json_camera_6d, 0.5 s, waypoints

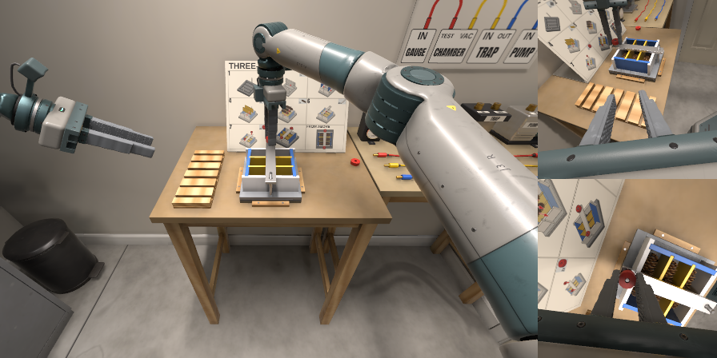R 5 -124 700, 0 76 65, 23 63 -74, 27. L -278 -76 524, 74 21 64, 43 59 -69, 40. Base. Head 0 40. Camera 458, 0 -76 -65
{"right": {"position": [0.005, -0.124, 0.700], "rotation": [0.972, -0.150, 0.179, 0.234, 0.628, -0.742], "gripper": 0.027}, "left": {"position": [-0.278, -0.076, 0.524], "rotation": [0.519, -0.781, -0.346, 0.426, 0.588, -0.688], "gripper": 0.040}, "base": [0.000, 0.000, 0.000], "head": [0.001, 0.699]}

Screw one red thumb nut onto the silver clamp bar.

{"right": {"position": [0.005, -0.123, 0.700], "rotation": [0.860, 0.328, -0.390, -0.510, 0.556, -0.657], "gripper": 0.018}, "left": {"position": [-0.279, -0.076, 0.524], "rotation": [0.519, -0.782, -0.346, 0.426, 0.588, -0.688], "gripper": 0.040}, "base": [0.000, 0.000, 0.000], "head": [0.000, 0.700]}
